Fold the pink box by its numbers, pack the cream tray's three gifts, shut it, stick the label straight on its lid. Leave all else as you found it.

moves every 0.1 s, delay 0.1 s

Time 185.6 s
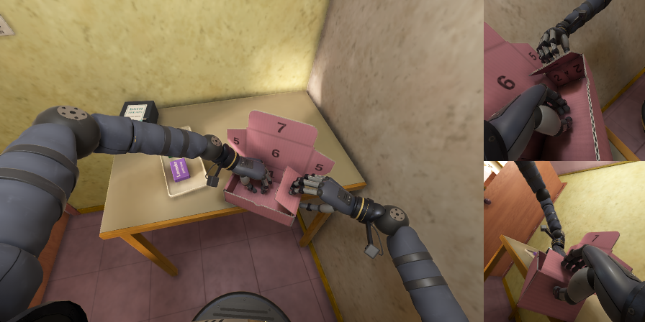C553 R541642324434569528440428535046t515517624i521577626m505578625r488578622l473580610e600624228 L515658340523597490403523505011t515465624i521439625m504440625r487438622l472437609e426571317 E503552

R495504506494498482500
R495504506494498482500
R495505507494498482500t500502500i500498500m499500500r500497500l500497500
R495507506494498482500t500511499i500493499m500497500
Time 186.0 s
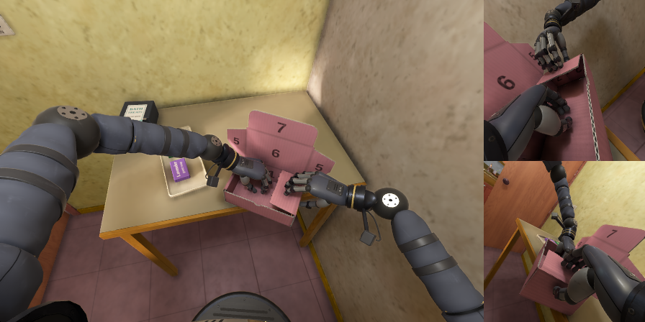C553 R540644325454587520422450538046t515517624i521577626m504579625r488577622l473579610e609618236 L515658340523597490403523505011t515465624i521439625m504440625r487438622l472437609e426571317 E503552

R496509505493498483500t501522496i499488498m500494499 Lt497526503
R497510506493498483500t501518496r500496500l499496500
R497511506493498483500t500509498i500496499m500498499
R496513507493499483500t499505499m500501500
